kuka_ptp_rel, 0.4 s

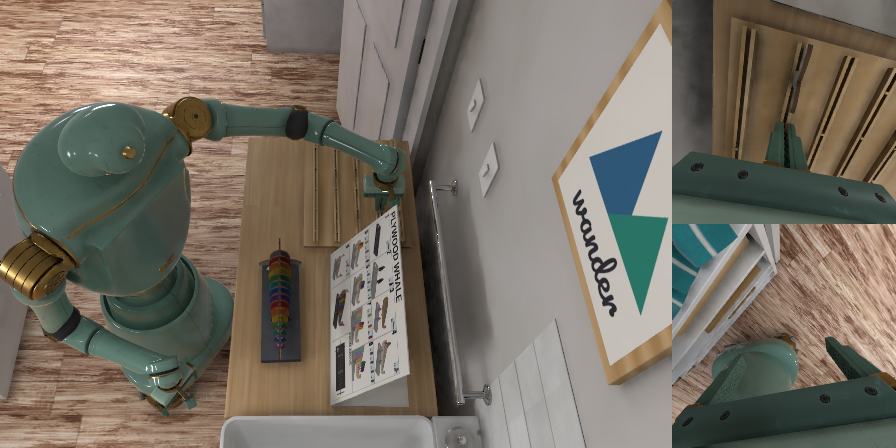R joints -4 5 -8 107 39 -112 45, 320 -221 610, 0 0 -100, 0 -100 0, 110. L joints 57 52 -34 73 103 -122 -11, 539 480 848, 1 0 -100, -85 -53 -1, 3. Torso joints 269. Base. Camera 842 -410 2200, -24 48 -85, 85 52 5

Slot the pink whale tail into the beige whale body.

L: PTP_REL {A1 2.27, A2 1.06, A3 -0.79, A4 1.20, A5 3.41, A6 -3.34, A7 2.82}
L: GRIP(0.0)
